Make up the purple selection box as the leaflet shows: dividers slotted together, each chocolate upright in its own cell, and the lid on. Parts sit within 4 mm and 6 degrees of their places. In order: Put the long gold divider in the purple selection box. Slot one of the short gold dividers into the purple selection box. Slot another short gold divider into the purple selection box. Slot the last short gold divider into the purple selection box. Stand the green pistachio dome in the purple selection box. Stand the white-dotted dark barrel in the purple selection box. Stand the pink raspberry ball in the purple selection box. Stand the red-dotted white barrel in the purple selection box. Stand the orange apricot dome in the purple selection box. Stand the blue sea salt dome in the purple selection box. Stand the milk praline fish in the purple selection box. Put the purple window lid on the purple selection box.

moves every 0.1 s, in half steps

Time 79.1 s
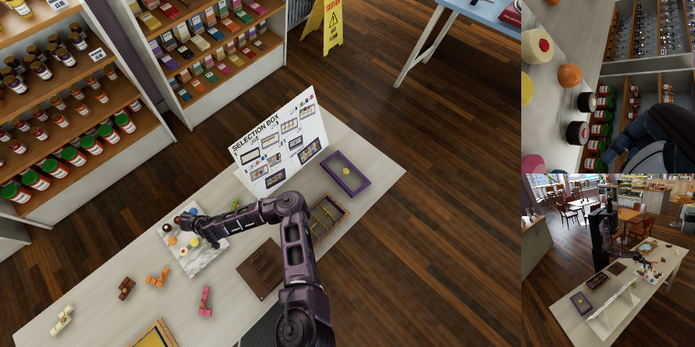C564 R417729314487579560402497482019t512518604i512561605m505536562r492534555l482532550e511671303

R379516479502510502500e382534473
R385516477502510502500
R395518478502510500500
R413516481500510500500
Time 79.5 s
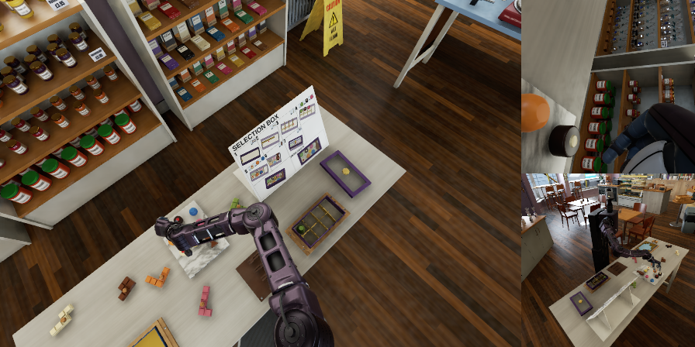C564 R395733311491579561401497489019t512518604i512561605m505536562r492534555l482532550e488677297

R435512485500508500500
R461506489502506502500
R482502495
hold
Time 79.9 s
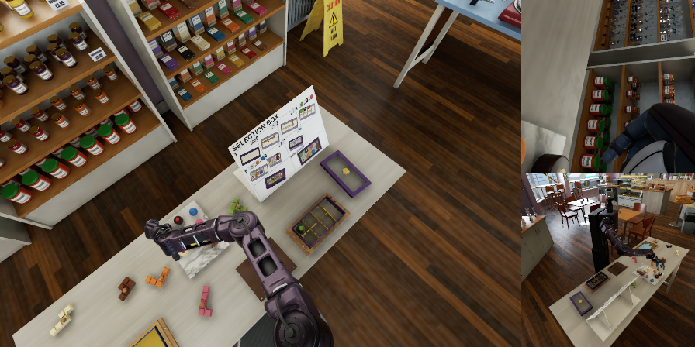C564 R388734309493579561400497492019t512518604i512561605m505536562r492534555l482532550e478680291

R502500498500500500500
hold
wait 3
R502498498
R504498498
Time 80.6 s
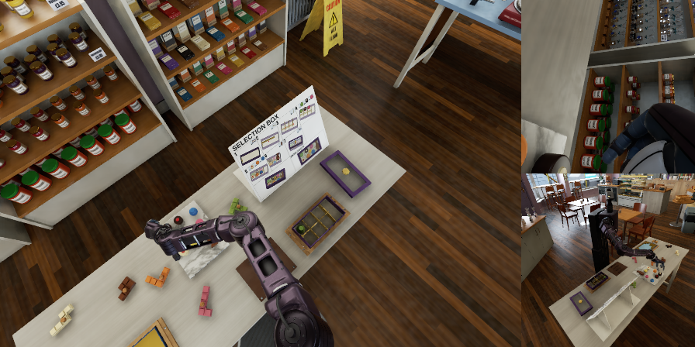C564 R388734309493579561400497492019t512518604i512561605m505536562r492534555l482532550e478680291

hold
R502498496
hold
hold
R500514498t500493500i500506500
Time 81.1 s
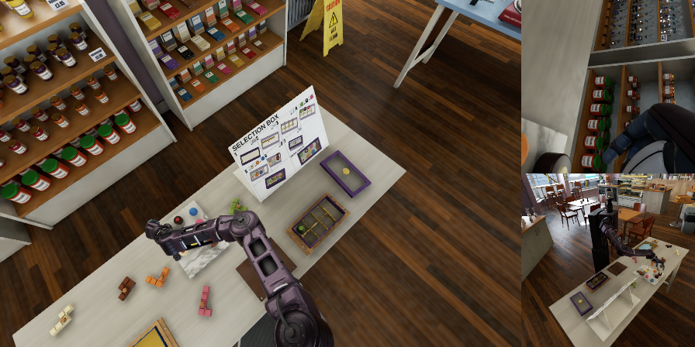C564 R389734309493579561400497492019t512517604i512562605m505536562r492534555l482532550e479680292

R500530500
R500538500
R500536500
R500532498
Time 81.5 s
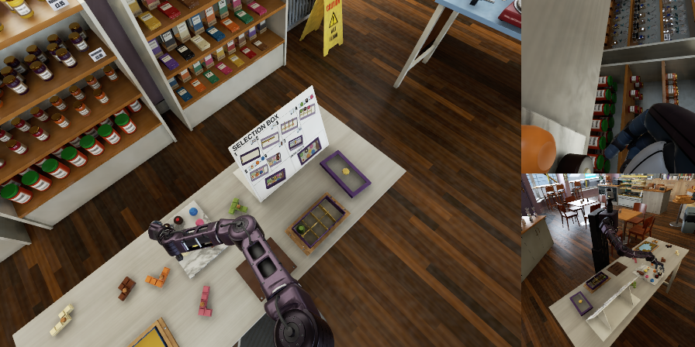C564 R389741310493579561400497492028t512511604i512567605m505536563r492534555l482532550e478683289

R502528498
R500516496
hold
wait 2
Rt500506500i500495500
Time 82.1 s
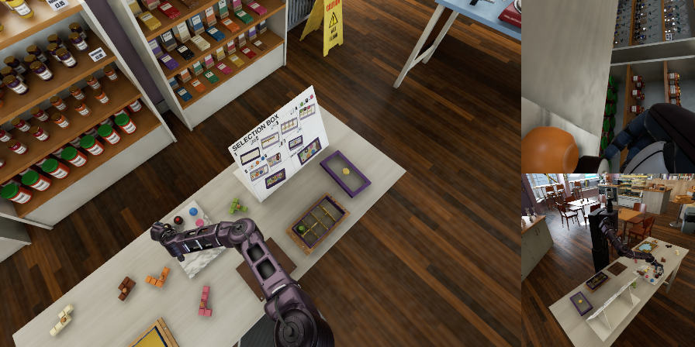C564 R388744309493579561400497492029t512511604i512567605m505536563r492534555l482532550e477685287

hold
Ri500495500
Rt500504500i500496500
Rt500504500i500496500
Ri500496500
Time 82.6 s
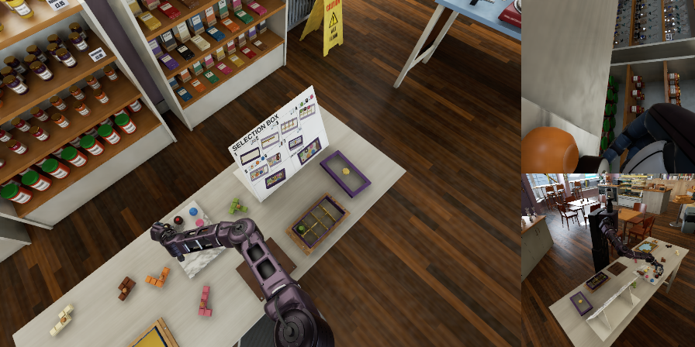C564 R388744309493579561400497492019t512517604i512561605m505536563r492534555l482532550e477685287

Rt501501500i501498500
Rt501506499i501494499m500500498r500500499l500501499
R502500498t501511498i502489498m500500497r500500497l501500498
Rl501500498
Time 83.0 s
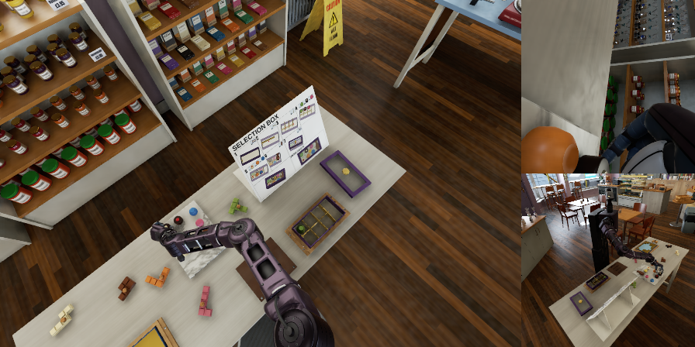C564 R389744310493579561400497492017t513518604i513560605m505536560r492534553l482533549e477685287

R500490498t501512497i501488497m500500497l501500498
R500476498r500500498l500500498
R502452498m500500497r500500498l500500498
R510430499t501512498r500500498l500500498
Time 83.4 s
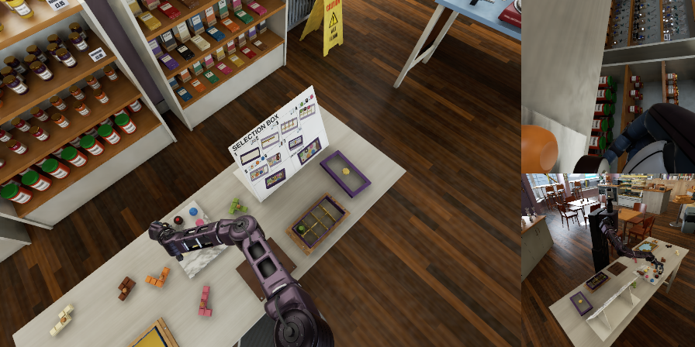C564 R389739310493579561400497492017t513519604i512559605m505537557r492534551l482533546e478683289

R532424498e539462543
R568436501500502500500m500500497r500500498l500501498e569464549
R600456504500504500500e593472549
R620472503e607476542
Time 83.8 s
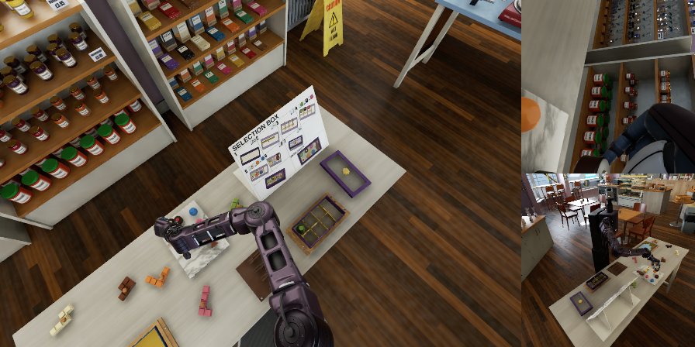C564 R402728310493579561400496494017t513519604i512559605m506537554r492533549l482534544e489677298

R624484503500504500500m500501499r500501499l500501499
R624490501500504498500
R624492501500504498500
R626494501500504498500
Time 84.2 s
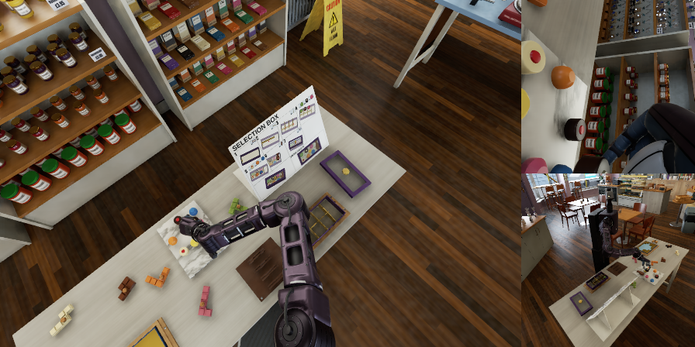C564 R426726311494579561400496496017t513519604i512559605m505537553r492534548l482535543e510672303

R626496503500504500500m500500499r499501499
R624498503500504500500
R624498503500504500500
R624500501500504498500
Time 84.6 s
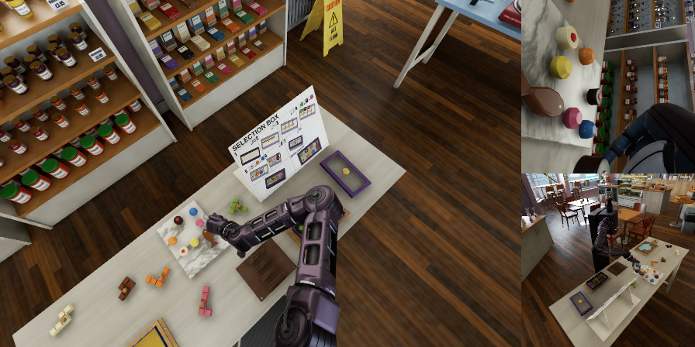C564 R450725311496579562400496498017t513519604i512559605m506537552r491535547l482535543e531663303

R624502503500504498500
R622504503500504498500
R622508503500504500500
R624508501500504500500
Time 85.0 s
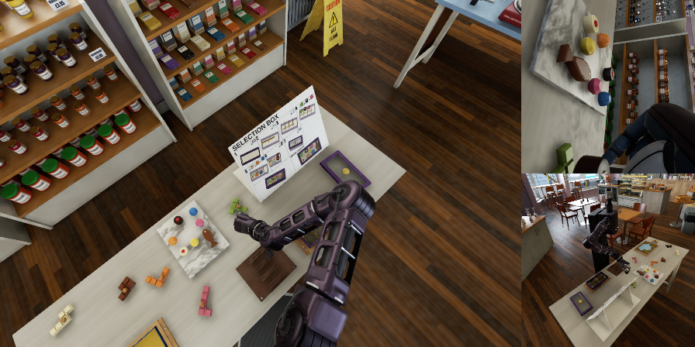C564 R474726312497579562400496501017t513519604i512559605m506537552r491535547l482535543e545648300

R624510501500504500500e548432474
R622510503500504498500
R620512505500504498500
R622514505500504498500
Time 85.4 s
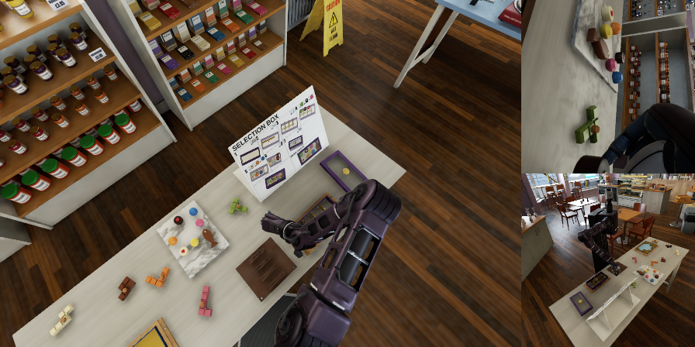C564 R498728313499578562400497503017t513519604i512559605m506537552r491535547l482535543e553636295

R620516503498504500500
R620518503498504500500
R614518503500504500500
R604518502
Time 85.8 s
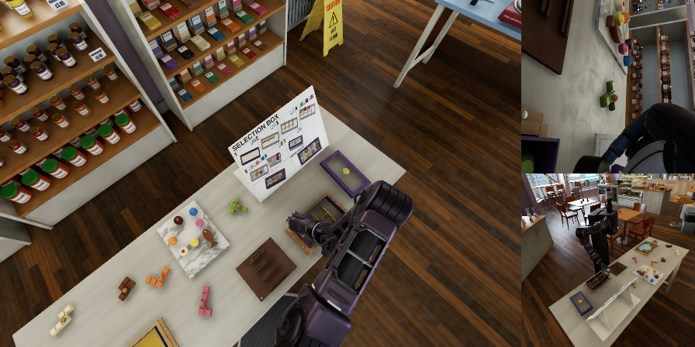C564 R521731313500579562400496506017t513519605i512559605m506537552r491535547l482535543e556631292

R586514500500504500500
R564512501
R540508501
hold
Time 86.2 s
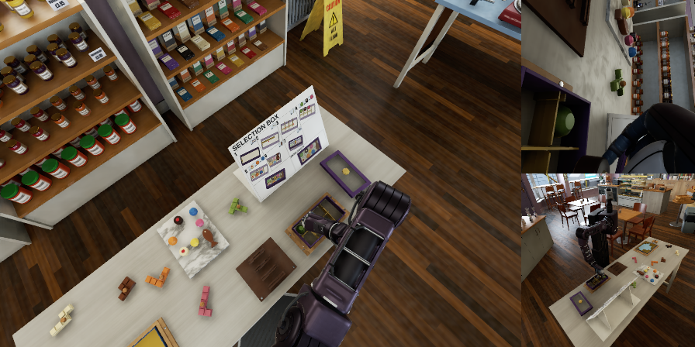C564 R533734314501579561400496507017t513519605i512559605m506537552r491535547l482535543e556632292

hold
R498498500
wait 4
R496500500
R494500500
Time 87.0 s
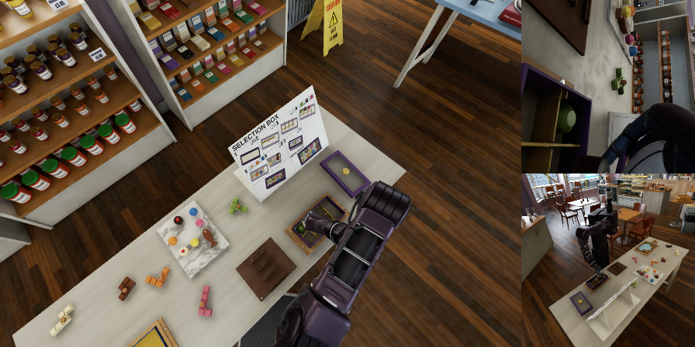C564 R533734314501579562400496507017t513519605i512559605m506537552r491535547l482535543e556632292

hold
hold
hold
R496510498
R496522498
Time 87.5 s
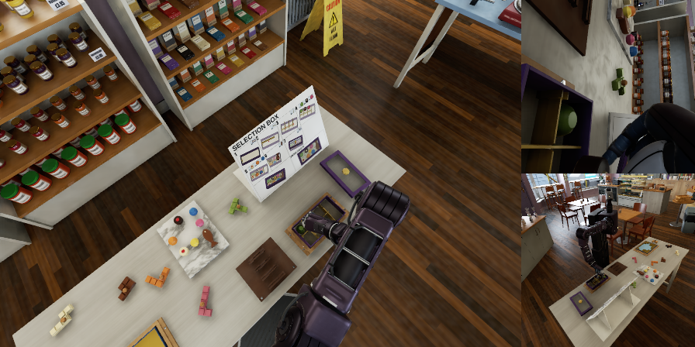C564 R533734314501579562400496507017t513519605i512559605m506537552r491535547l482535543e556633292

R496526500t500512497r500501499
R496524500
R498520498
R498518498
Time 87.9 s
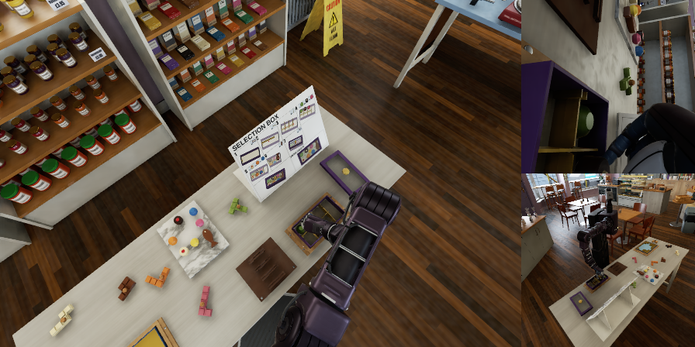C564 R532739314501579562400496507017t512519604i512559605m506537552r491536547l482535543e554638294

R498512498
hold
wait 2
Rt500509498i501491498
Rt500503500i500497500
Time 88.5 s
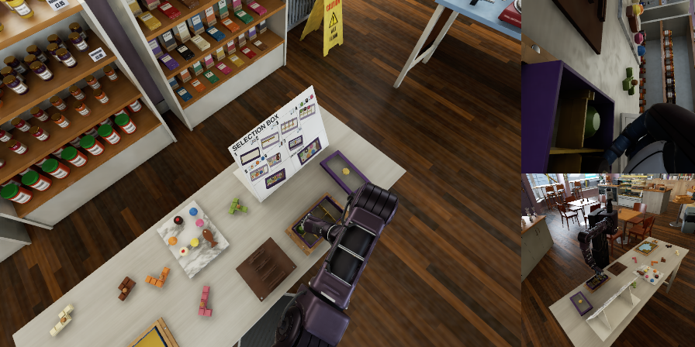C564 R532741314501579562400496507017t512518604i512559605m506537552r491536547l482535543e554640295

Rt500499500i500501500
Rt500497500i500503500
Rt500497500i500503500
hold
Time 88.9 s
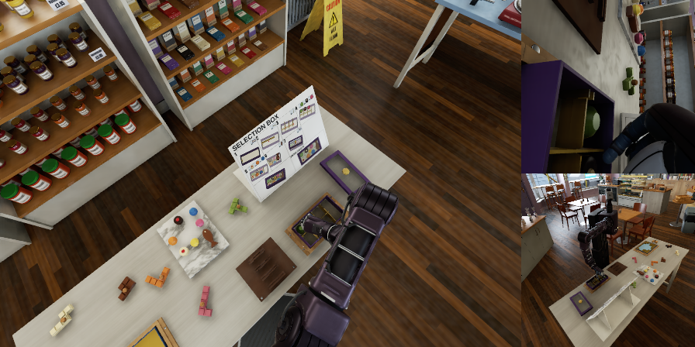C564 R532741314501579562400496507022t512515604i512562605m506537552r491536547l482535543e554640295

Rm500500501r500500501
Ri500502500
R498496500
R498482500
R496464500
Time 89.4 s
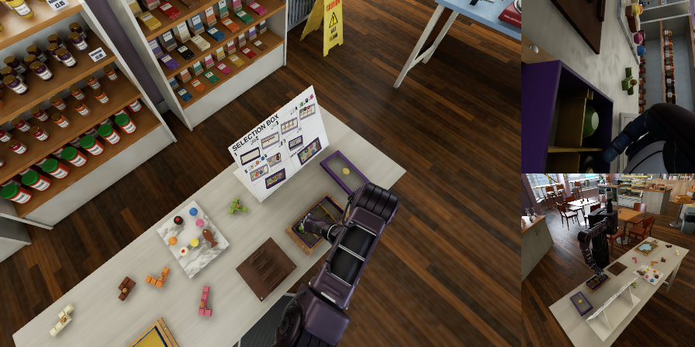C564 R532740314501579562400496507023t512514605i512563605m505537553r491536548l482535543e554638294

R484444499500498498500m500500501r500499501l500500501
R466432497500494500500t501500500m500499504r500498503
R432444497500486500500m500500505r500499502l500499504
R402464497500480500500m500500505r500499505l500499503
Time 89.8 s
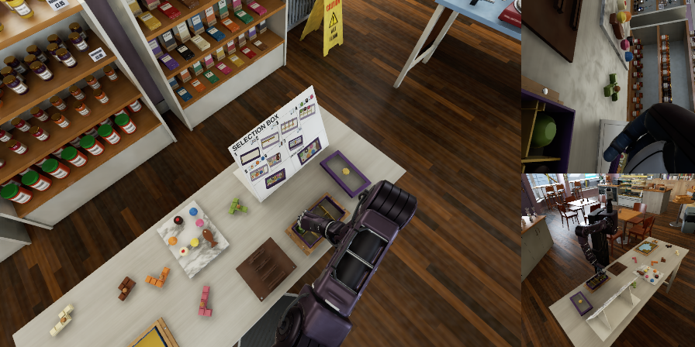C564 R527729314500579562400497503023t512514605i512564605m505537557r492534550l482534545e557627290

R382482499500478500500m500500505l501498503
R378490499500480500500r500500504l501499503
R378496497500484502500r500500502
R378498495500488502500m500500501
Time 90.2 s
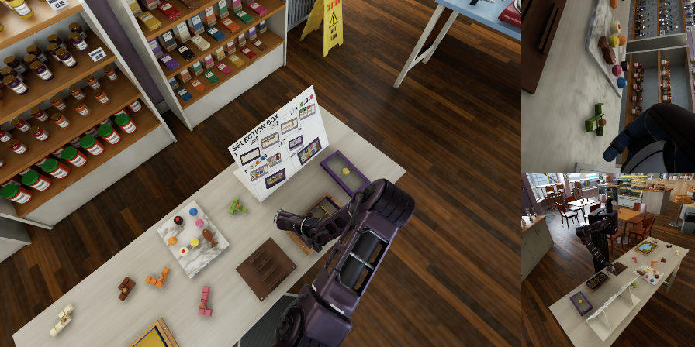C564 R504726314492579561401497490023t513514605i512564605m505537562r492534555l482533549e555629292

R376500497r500500501l500500501
R374502497500496500500
R376504497
R378506497500502500500
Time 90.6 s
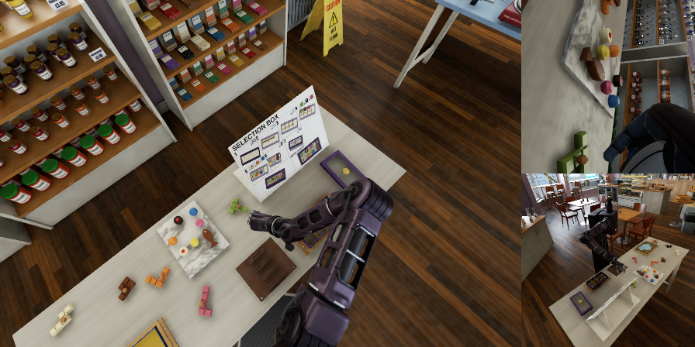C564 R483727314489579560401497487023t513514605i512564605m506537562r492534556l482533550e549640297

R378508497500506500500
R376512495500508500500
R376514495502510500500
R378516495502514500500e413594512
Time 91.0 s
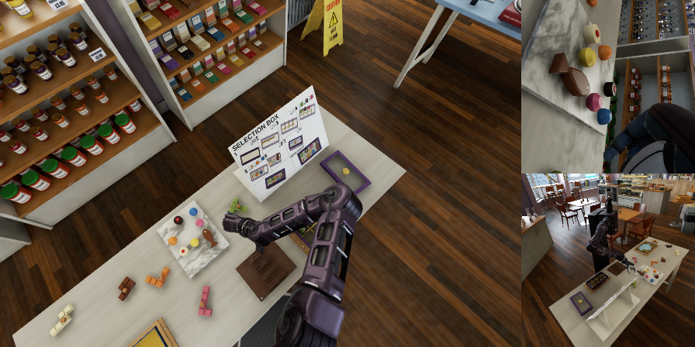C564 R457729313492579561400496492023t513514605i512564605m506537562r492534556l482533550e539659302

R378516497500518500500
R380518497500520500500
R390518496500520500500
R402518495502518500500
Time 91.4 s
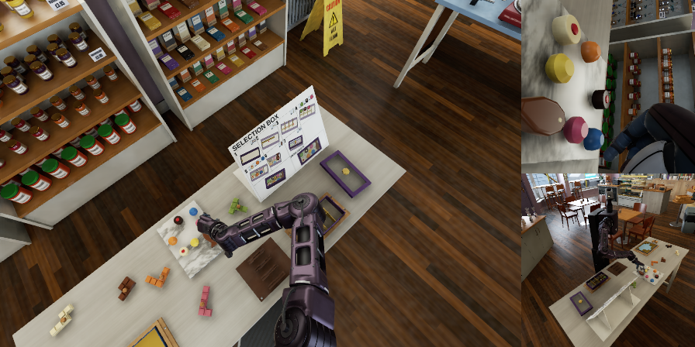C564 R434733313500579561400497504023t513514605i512564605m506537562r492534556l482533550e519675302

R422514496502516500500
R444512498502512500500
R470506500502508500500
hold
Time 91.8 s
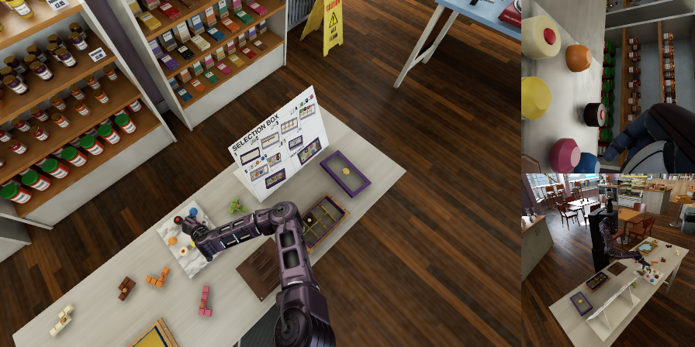C564 R422735313506579561401497513023t513514605i512564605m506537562r492534556l482533550e506681299

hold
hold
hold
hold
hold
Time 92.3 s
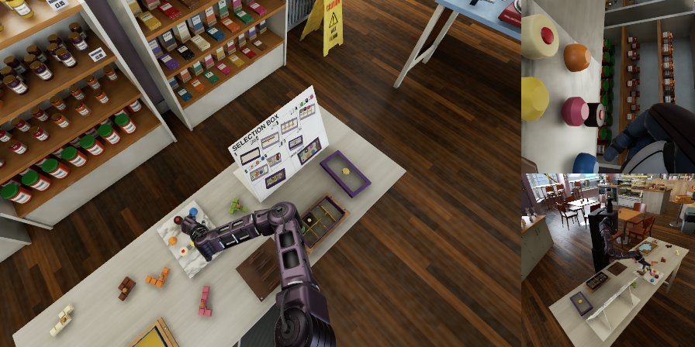C564 R422735313506578562401497513023t513514605i512564605m506537562r492534556l482533550e506682298

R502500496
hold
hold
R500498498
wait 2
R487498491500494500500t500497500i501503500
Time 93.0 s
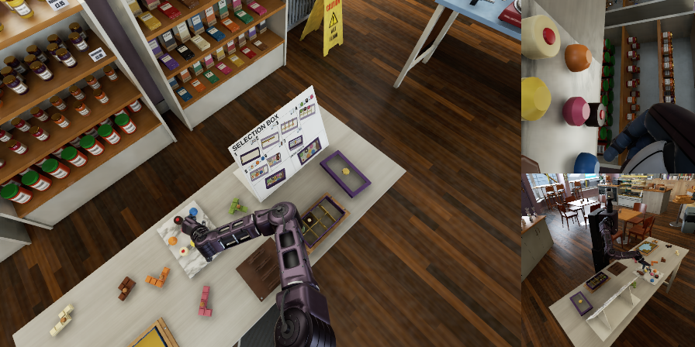C564 R423735313506579562401497513023t513514605i512564605m506537562r492534556l482533550e506682298

R469498484500486500500
R450498476500478500500
R442498474500474500500i500501500
R446496474500476500500
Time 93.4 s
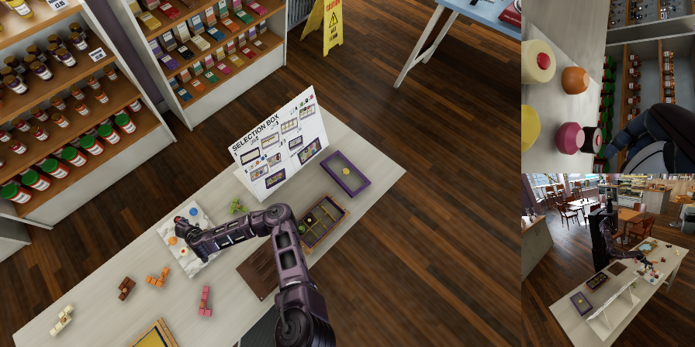C564 R414735310498579562400497501027t512512605i513567605m505537562r492534556l482533550e501682298

R457498479500482500500
R475498488500490502500
R490498493
hold
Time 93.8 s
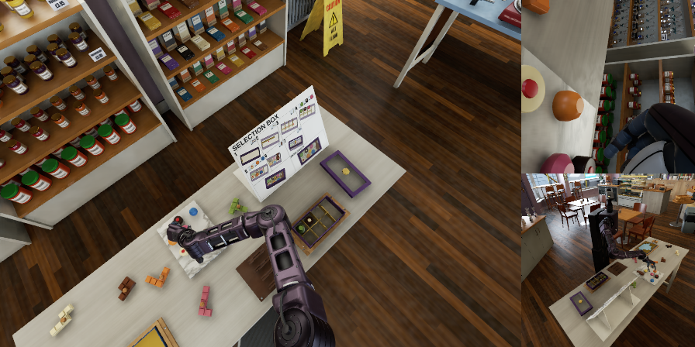C564 R408735307492579561400496492028t512512605i513567605m505537562r492534556l482533550e498683297

hold
hold
R500516500
R498532502
R498540502e493512491
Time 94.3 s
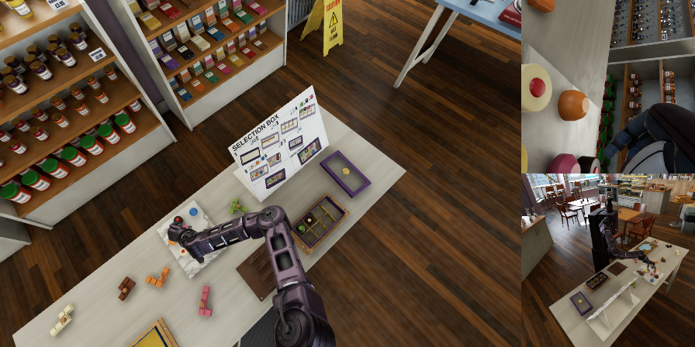C564 R408737307492579561400496492028t512512605i513567605m505537562r492534556l482533550e498684296

R498536502
R500534500
R500530498
R500518496
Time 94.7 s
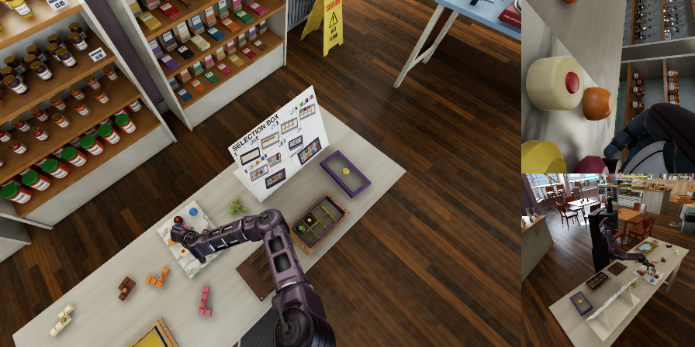C564 R408745308492579561400496492028t512512605i513567605m505537562r492534556l482533550e496686294

hold
hold
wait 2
Rt500505500i500495500
hold
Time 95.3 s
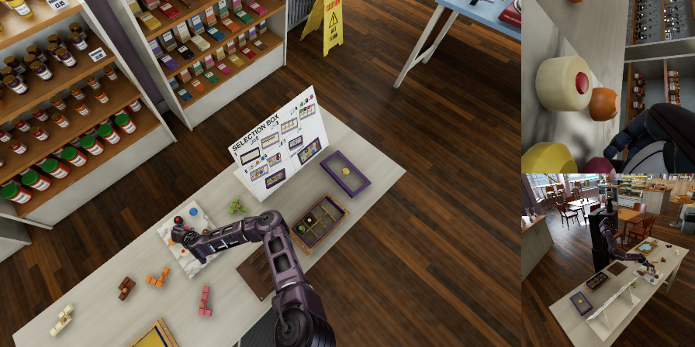C564 R408746308492579561400496492026t512513605i513566605m505537562r492534556l482533550e496687294

Rt500505500i500495500
Rt500505500i500495500
Rt500504500i500496500
Rt500501500i500498500
Rt500504499i500496499
Rt501509498i501492498m500500498r500500498l500501498
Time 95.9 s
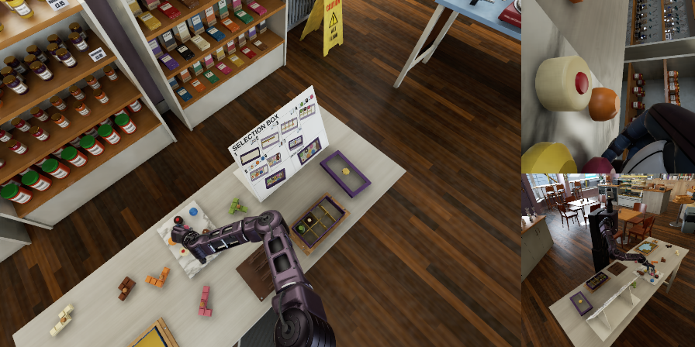C564 R408746308492579561400496492018t513518605i513560605m506537562r492534556l482533550e496687294

R500496498t501512497i501489497m500500497l501500498
R500482498r500500497l501500498
R502464498t500511498i501489498m500500497l501500498
R506440500r500500498
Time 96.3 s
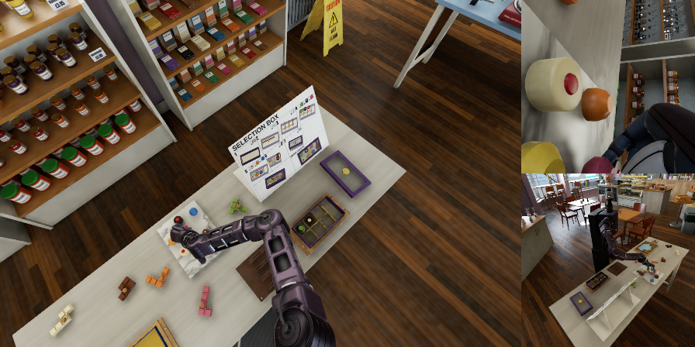C564 R408743308492579561400496492015t513520604i513559605m506537559r492534553l483533547e497686295

R518426499500504500500m500500497r500500498l500500498
R550430504500510500500
R586448506500518498500m500500497r500500498l500500498
R612468510500522498500
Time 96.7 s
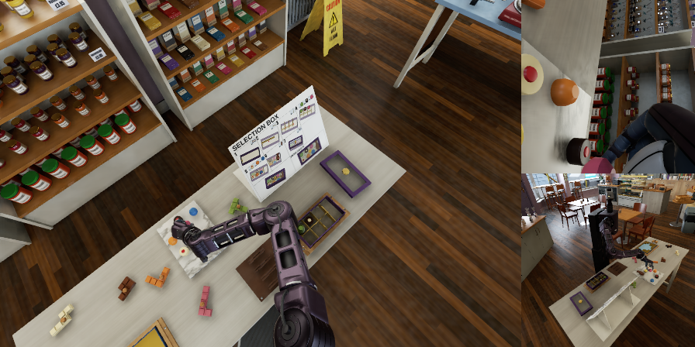C564 R417730309496579562400496498015t512520604i513558605m506537555r492534551l482533545e505679299

R620480511500524500500m500500498r500500498l500501498e587462519
R624488511500522500500
R624492511500520500500
R624494511500518498500m500501499r500501499l500501499
